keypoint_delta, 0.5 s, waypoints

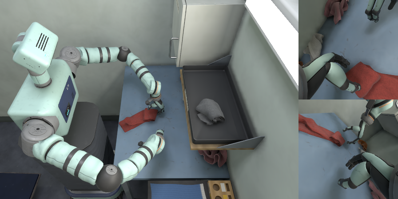R 30 1009 534, 3 100 8, 31 -9 95, 40, tips 12 13 104, 17 66 105, 4 66 105. L 6 1005 733, -47 88 7, -87 -47 13, 60, tips 13 -3 104, 17 -75 106, 3 -75 105. Base. Camera 1072, -2 77 63, 100 2 0

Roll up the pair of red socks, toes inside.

R501500500498501495500501504t500500500 L513529503491487511476493507t500500500i500499499m501499500 B500500500
